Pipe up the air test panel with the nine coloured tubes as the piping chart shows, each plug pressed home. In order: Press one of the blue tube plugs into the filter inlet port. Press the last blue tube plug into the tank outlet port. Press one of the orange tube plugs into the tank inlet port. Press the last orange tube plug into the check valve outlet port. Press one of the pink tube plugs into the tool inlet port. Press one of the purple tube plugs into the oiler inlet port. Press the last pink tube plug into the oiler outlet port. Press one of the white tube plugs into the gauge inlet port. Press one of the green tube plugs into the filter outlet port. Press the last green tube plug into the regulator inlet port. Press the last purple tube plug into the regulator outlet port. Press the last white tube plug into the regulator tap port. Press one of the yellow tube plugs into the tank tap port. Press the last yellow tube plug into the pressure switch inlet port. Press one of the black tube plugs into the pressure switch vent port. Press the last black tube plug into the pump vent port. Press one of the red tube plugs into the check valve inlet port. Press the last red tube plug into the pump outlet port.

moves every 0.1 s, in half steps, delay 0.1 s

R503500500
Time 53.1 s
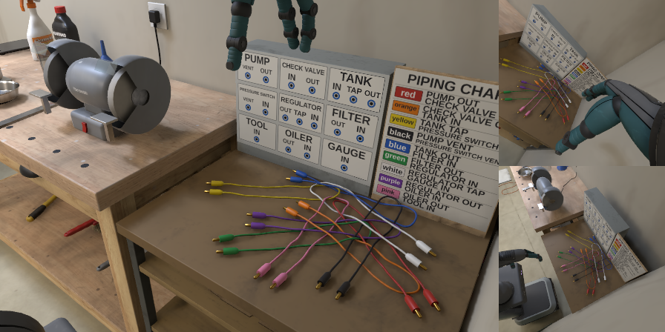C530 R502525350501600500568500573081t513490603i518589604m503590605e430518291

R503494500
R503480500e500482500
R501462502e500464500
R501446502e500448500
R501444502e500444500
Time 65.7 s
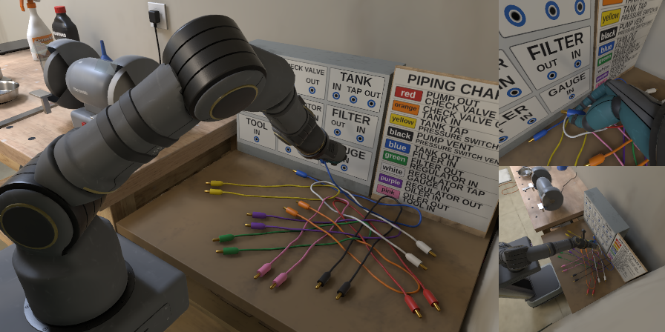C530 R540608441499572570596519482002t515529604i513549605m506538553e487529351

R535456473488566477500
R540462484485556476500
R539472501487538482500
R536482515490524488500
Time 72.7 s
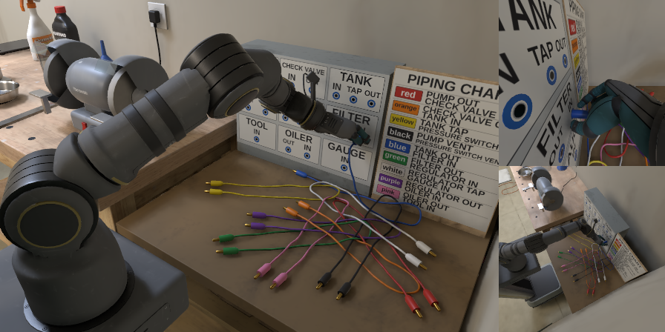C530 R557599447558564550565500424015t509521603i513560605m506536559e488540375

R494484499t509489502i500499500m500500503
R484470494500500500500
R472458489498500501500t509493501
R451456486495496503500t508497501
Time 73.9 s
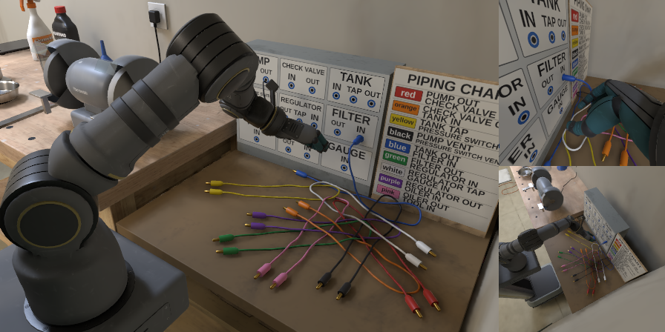C530 R533609449545574549577496436017t513519605i513560605m506536562e485537376

R487562517495492503500
R494534509498494501500
hold
hold
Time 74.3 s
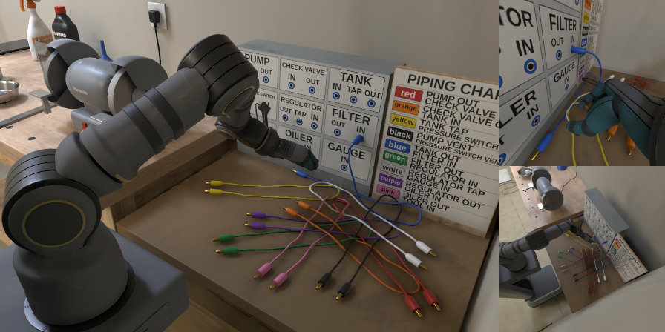C530 R530620452542576549580495440017t513519605i513560605m506536562e486542380

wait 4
R502498499
hold
hold
R505506504t500506500i500496501
R511512510
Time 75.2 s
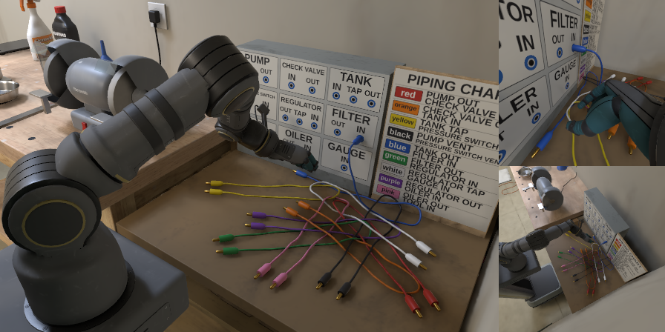C530 R530620452542576549580495440017t513519605i513560605m506536562e486542380

R518522517t500506500i500495500
R524526523t499505500i500493500
R524530527t499505500i500493500
R525528529t500505500i501494500
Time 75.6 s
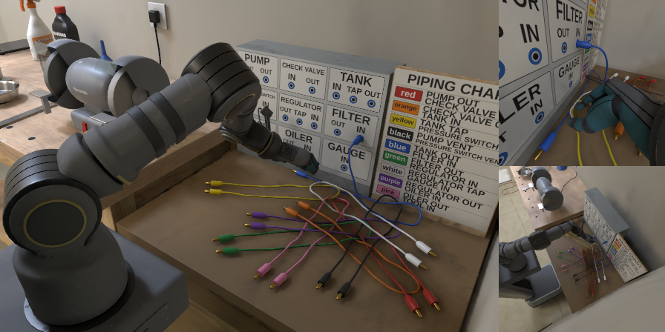C530 R533624455542576549580495440007t513526605i513553606m506536562e487547383

R524524527t500506500i501493500
R522522527500500500500t500506500i501493500
R516522521t500506499i501493499
R511522514i500496499
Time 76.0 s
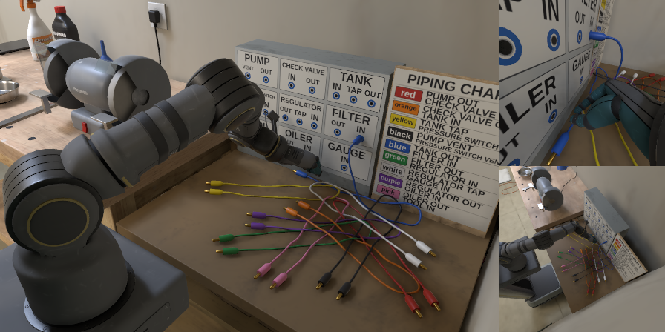C530 R537628460542577549580495440000t513532605i514546606m506536563e487553387

R506520506t500506498i501493498m500500499
R503520501m500500497
R500520500
R499520498m500500497
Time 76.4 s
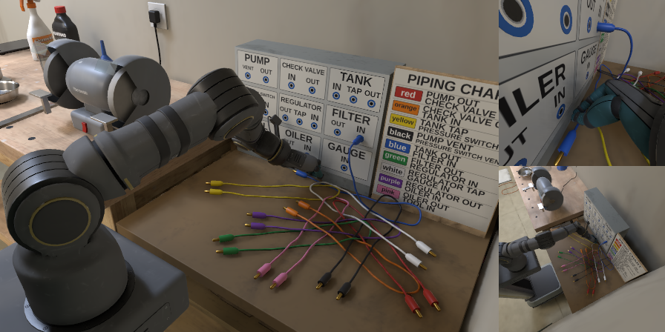C530 R538632461542577549580495440000t512534605i514542605m506536561e486556388

R498514497m500500498
R493508493t501508497i501492497m500500498
R486506485t501511496i502488495m500500497e506498491
R477504479t500511496
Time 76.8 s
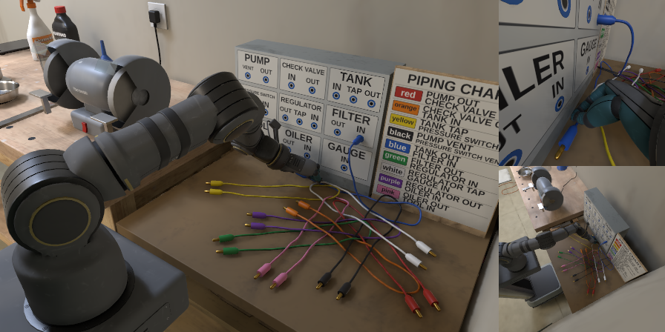C530 R537634461542576549580495440000t514535604i514542605m506536558e487556388

R470504474m500500497
R464502473
R463502471m500500498
R467502474m500501498
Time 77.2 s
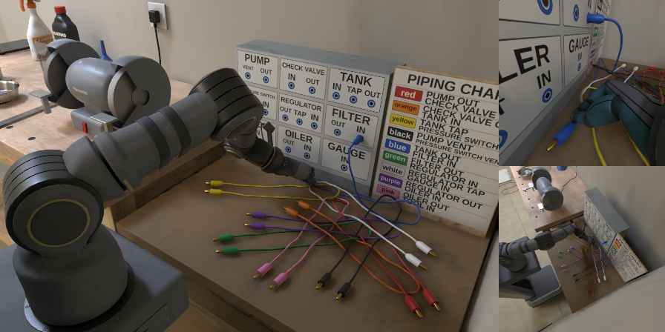C530 R532634457542576549580495440000t515535604i514542605m506536555e487553386

R478500483
R490496492
R503494501m500501499
R510492505
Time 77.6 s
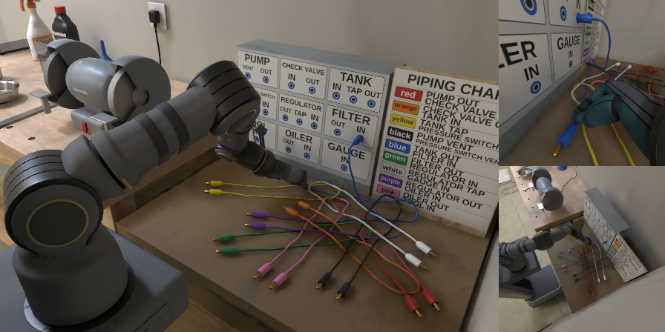C530 R529634454542576549580495440000t514535604i514542605m506537553e487551385

hold
R505496504
hold
hold
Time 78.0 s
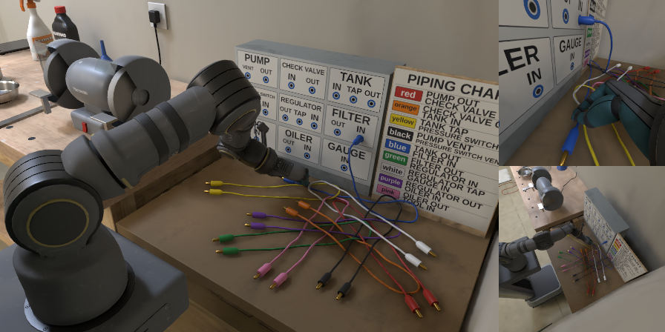C530 R530633455542577549580495440000t513535604i514542605m506538553e487551385

hold
Rt501508497i502491497m500499501
R502500499t500499499i500502499m500499504
Rt500487500i498516501m500498507
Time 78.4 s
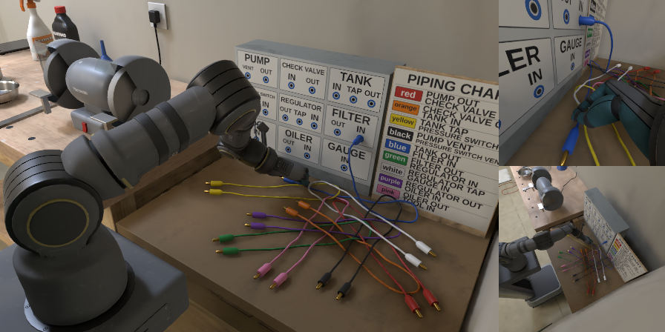C530 R530633455542577549580495440000t513535604i515542605m506538553e487551385

Rt500484500i498519500m500500505
Ri499515500m500500505
Ri500508499m499500504
Ri499503499
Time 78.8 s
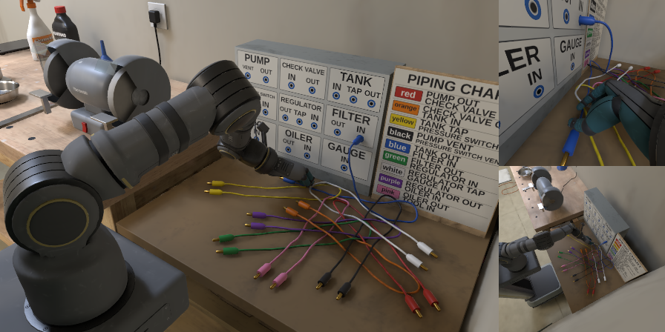C530 R530633455542577549580495440015t513521604i513559605m506537560e487551385

Ri499502500
Rm500500501
hold
hold
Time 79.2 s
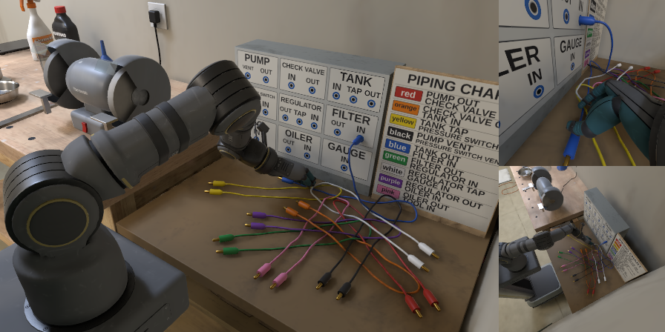C530 R530633455542577549580495440017t513519604i513561605m505536562e487551385

hold
R499494498t499500501
R496486493
R491472486i499499500
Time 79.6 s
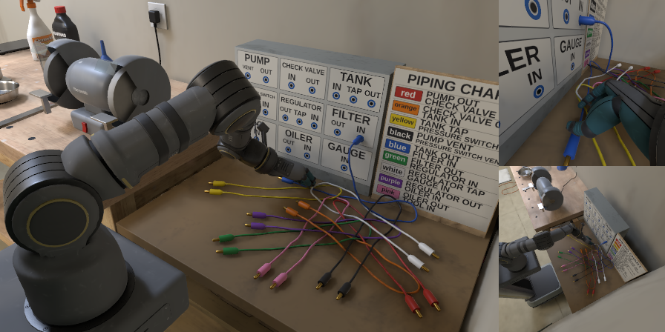C530 R530632455542577549580495440018t513518605i513561605m505536563e487551385

R487458480501498502500t500501500i500499500
R487444475504490507500
R491436475510478512500e504432429
R499436477515462519500
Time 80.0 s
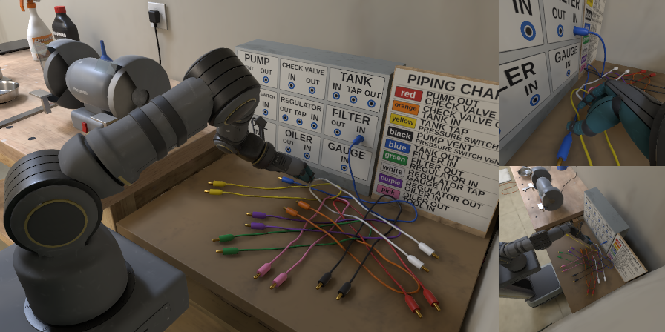C530 R528627453540577550581496441017t512519605i513560605m505536563e487545381

R508438483518446524500
R512446485516434525500
R514454489513424520500
R512468490509418514500e500476417
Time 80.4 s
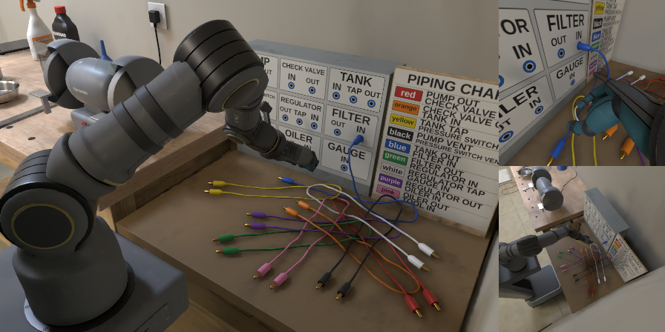C530 R528615449511575566595513470017t513519605i513560605m505536563e487531361

R514484491507416503500
R513502494507416496500
R513516499509416487500
R515526502511418484500
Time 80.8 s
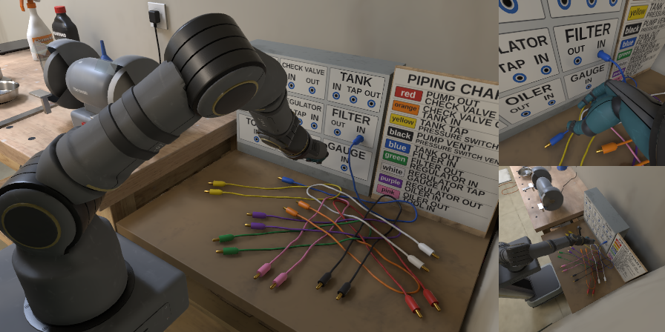C530 R529613448477572565597515518017t513519605i513560605m505536563e489532352

R518532505513418480500
R520534509518422479500
R518532510519428481500
R516528506519440485500
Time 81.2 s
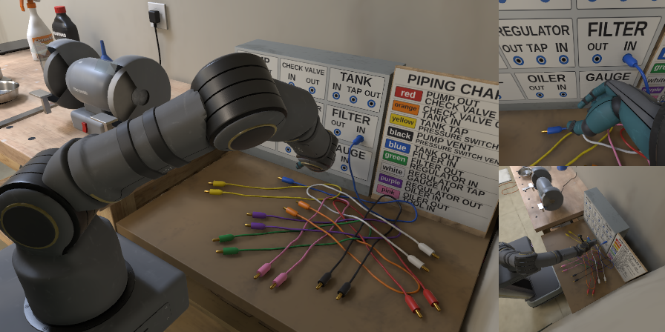C530 R531618449457572555579501561017t513519605i513560605m505536563e496546351

R509520504514454489500
R506514501510472494500
R503506501505486497500
hold
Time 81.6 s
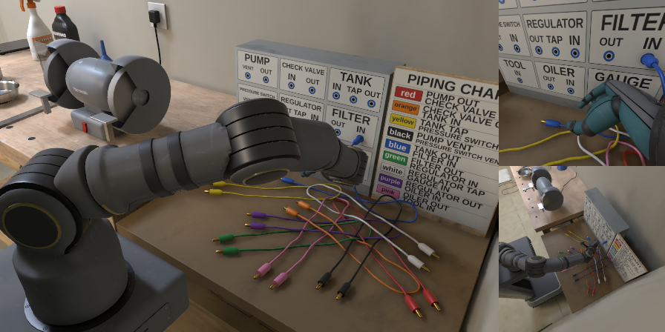C530 R532621450448570548561491579017t513519605i513560605m505536563e499554353

hold
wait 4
R499500503
hold
hold
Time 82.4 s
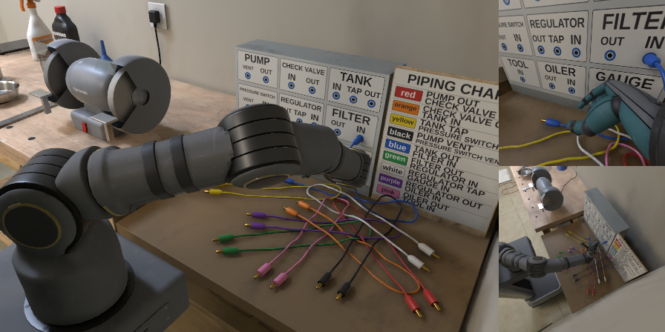C530 R532621450447570548560490580017t513519605i513560605m505536563e499555353

hold
R493506507500498500500t500502500i500498500
R482512513500494500500t500504499
R466524529500488500500t501508498i501494499m500500498
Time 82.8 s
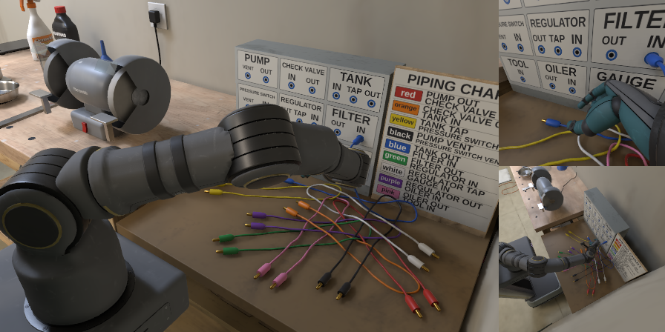C530 R531622451447570547559490580015t513521605i513559605m505536563e499555354

R455532538500484500500t500501500i500499500m500501500
R451538543500482500500t500503499i500497499m500500499
R457542537500484500500t499497501i499501501m500500501
R471540525t500501500i500498500
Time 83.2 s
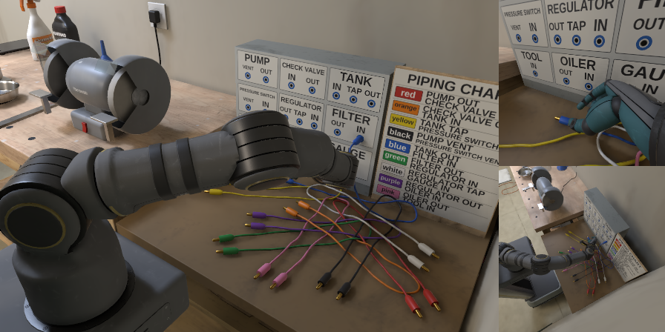C530 R524628457442570542551491586010t513524604i513557605m505536562e500560360

R484538515500494500500t501505499i501495499m500500499
R494530506t500498500i499500500m500500501
R498522501i500502500
Ri499503501m500500501
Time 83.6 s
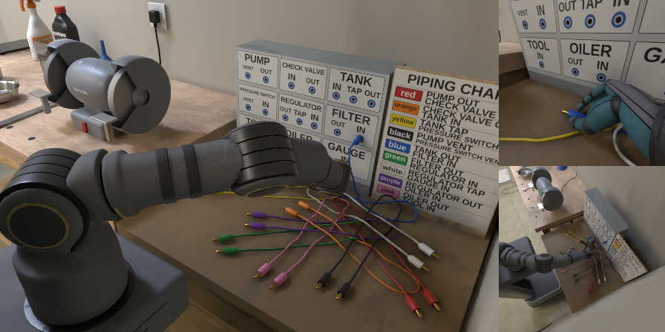C530 R522634459441570540549490587009t514525604i513556605m505536562e500564362

hold
Rt497495501
Rt496494502
hold
Rt496497501i500496500
Rt497502501i500494500
Rt497503500
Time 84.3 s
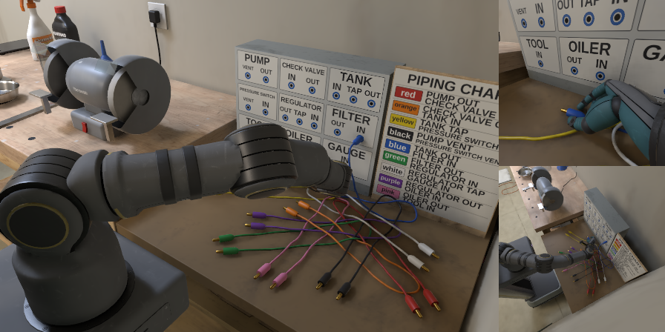C530 R522634459441570540549491587008t515525604i513556606m505536562e500565362

Ri501494500
Rt497504500i501494500
Rt497500500i500498500
Rt498507498i501492497m500500499
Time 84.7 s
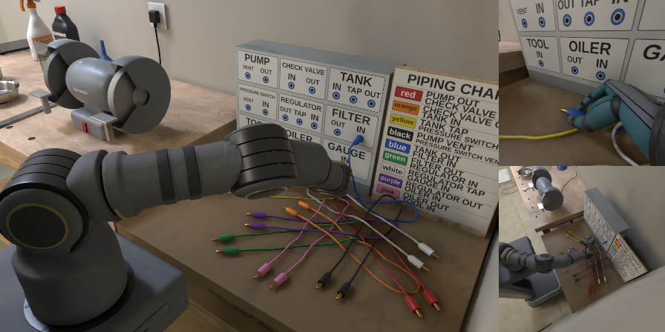C530 R522634458441570540549491587004t516528605i513551606m505536562e500565362

Rt499515494i503485493m500500497
Rt499520492i504480491
R498504501i503482492m500500497
Ri503481492m500500497
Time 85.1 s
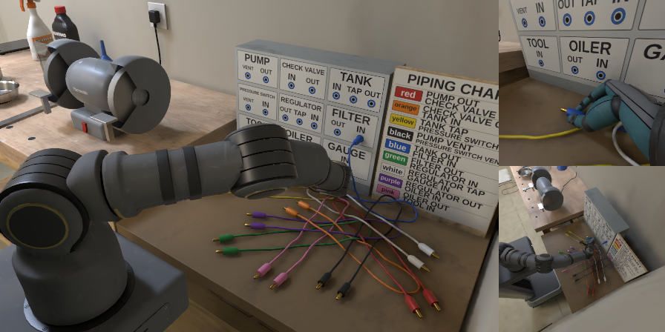C530 R522634459441570540548491587002t516529604i513549605m505536560e500565362

hold
Rm500500497
hold
hold
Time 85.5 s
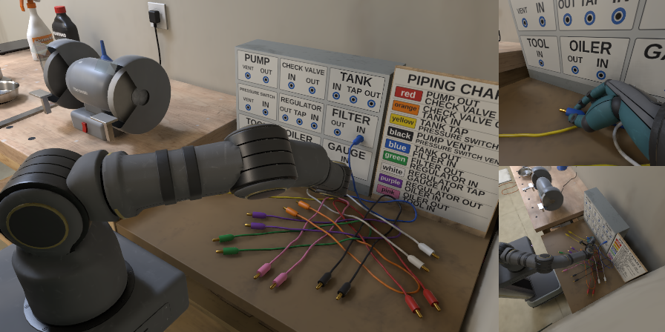C530 R522634459441570540549491587002t516529604i517550606m505537557e500565362

Rt499509497i499489496
Rt501500500i499500500m500500501
Rt500499500i500501500
Rt500498500i501501500
